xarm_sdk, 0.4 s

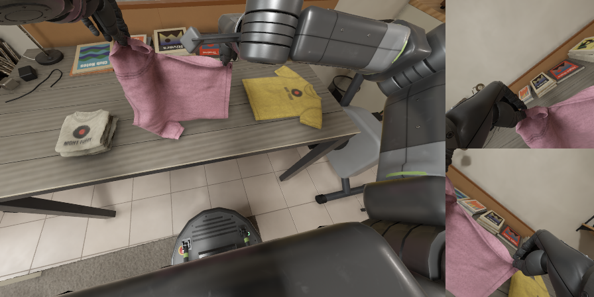R 535 -111 1012, 41 -1 -91, 91 1 41, 0, tips 16 39 125, 21 52 126, 4 48 124, -12 47 122, -28 49 110. L 534 113 1078, 41 1 -91, -91 -1 -41, 0, tips 14 -40 125, 22 -52 126, 2 -49 125, -12 -47 122, -28 -49 110. Base. Head -12 52. Camera 147 -16 1247, 45 -13 -88, -20 -98 3
right.set_servo_cartesian([534.9, -110.6, 1012.2, 155.8, 0.4, 90.2])
right.set_gripper_position(0)
right.move_thumb(15.6, 38.9, 125.2)
right.move_index(21.0, 51.6, 126.0)
right.move_middle(3.6, 47.6, 123.9)
right.move_ring(-12.5, 46.8, 122.0)
right.move_little(-28.0, 49.2, 109.5)
left.set_servo_cartesian([533.6, 112.6, 1077.9, -155.8, 0.2, -89.5])
left.set_gripper_position(0)
left.move_thumb(14.5, -40.0, 124.7)
left.move_index(22.3, -51.6, 126.1)
left.move_middle(2.2, -49.3, 125.3)
left.move_ring(-12.4, -47.2, 122.0)
left.move_little(-28.1, -49.3, 109.5)
base.move(0.0, 0.0, 0.0)
head.move(-11.9, 52.4)

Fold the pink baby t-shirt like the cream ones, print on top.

right.set_servo_cartesian([573.6, -111.1, 978.3, 159.1, 0.0, 90.1])
right.move_thumb(20.3, 78.0, 104.3)
right.move_index(18.7, 27.1, 113.8)
right.move_middle(4.8, 40.2, 119.7)
right.move_ring(-12.5, 47.6, 122.0)
left.set_servo_cartesian([573.0, 113.2, 1044.4, -158.7, 0.3, -89.5])
left.move_thumb(20.1, -77.4, 104.2)
left.move_index(18.1, -27.9, 114.6)
left.move_middle(4.9, -39.9, 119.8)
left.move_ring(-12.4, -47.5, 121.9)
left.move_little(-28.0, -49.2, 109.5)
base.move(0.1, 0.0, 0.0)
